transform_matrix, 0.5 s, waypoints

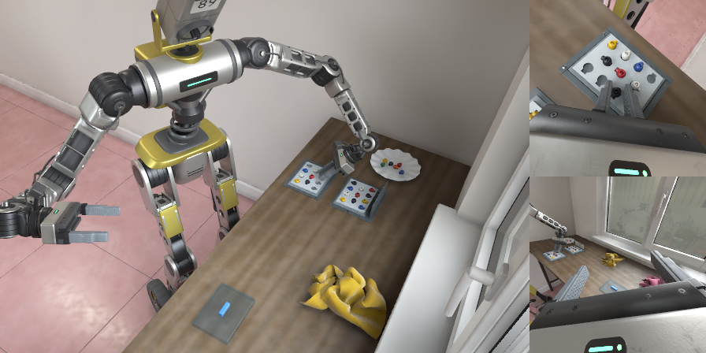R 355 -376 1095, 54 84 -7, 80 -48 36, 110. L 249 406 766, -41 -54 -73, -80 60 0, 21. Base. Camera 1053 -510 1821, -58 47 -67, 60 80 4
right matrix: -0.265 0.801 0.537 0.355 0.247 -0.482 0.841 -0.376 0.932 0.355 -0.070 1.095; gripper: 0.110
left matrix: -0.440 -0.799 -0.410 0.249 -0.585 0.602 -0.544 0.406 0.681 0.000 -0.732 0.766; gripper: 0.021
base: 0.000 0.000 0.000

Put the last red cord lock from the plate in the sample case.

right matrix: -0.265 0.801 0.537 0.355 0.247 -0.482 0.841 -0.376 0.932 0.355 -0.070 1.094
left matrix: -0.302 -0.908 -0.291 0.253 -0.664 0.420 -0.619 0.427 0.684 0.006 -0.729 0.795; gripper: 0.024
